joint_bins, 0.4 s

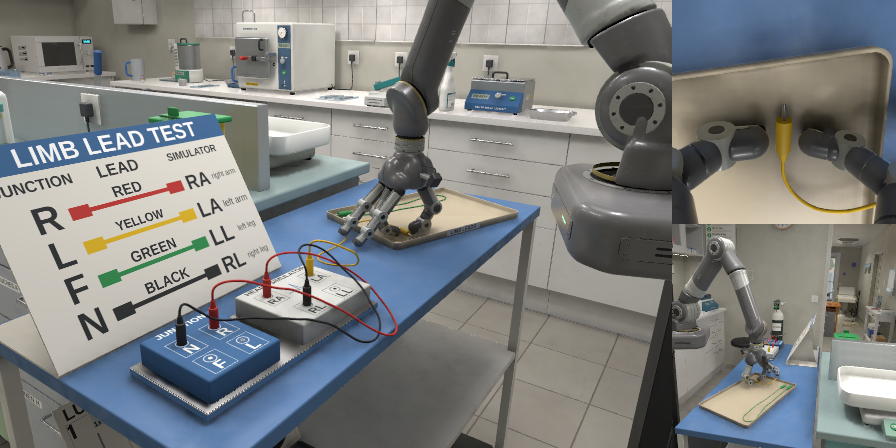R joints 32 32 -3 124 -2 28 -85, 418 -251 7, 1 1 -100, 79 62 1, 22, tips 0 -24 157, 30 122 159, 0 21 160, -30 125 157. Torso joints 790. Base. Camera 298 857 409, 22 -92 -33, -97 -24 1

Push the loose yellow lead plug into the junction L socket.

128 128 128 128 128 128 128 22 128 132 128 128 128 129 128 125 129 128 128 128 128 128 128 128
